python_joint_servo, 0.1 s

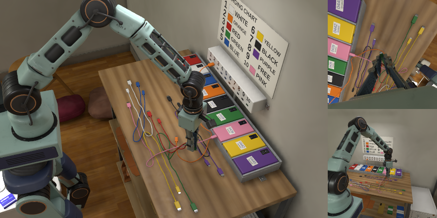R joints -6 45 -29 96 27 44 13, 549 -144 109, 3 -3 -100, -74 -67 0, 11. Torso joints 436. Base. Camera 240 -873 1087, 19 68 -71, 96 -28 -1
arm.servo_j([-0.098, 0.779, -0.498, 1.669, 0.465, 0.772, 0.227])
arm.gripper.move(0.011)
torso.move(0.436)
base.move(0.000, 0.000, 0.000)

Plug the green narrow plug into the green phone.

arm.servo_j([-0.157, 0.734, -0.422, 1.670, 0.388, 0.766, 0.036])
arm.gripper.move(0.000)
